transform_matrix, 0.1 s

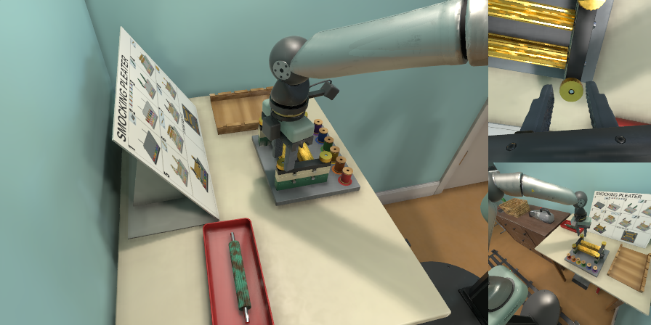R 572 -210 108, 0 0 -100, -26 97 0, 35. Camera 761 275 612, -15 -69 -71, -98 22 -1
matrix: -0.966 -0.259 -0.002 0.572 -0.259 0.966 -0.003 -0.210 0.003 -0.003 -1.000 0.108; gripper: 0.035

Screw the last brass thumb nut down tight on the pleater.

matrix: -0.869 -0.495 -0.001 0.569 -0.495 0.869 -0.003 -0.211 0.003 -0.002 -1.000 0.129; gripper: 0.075
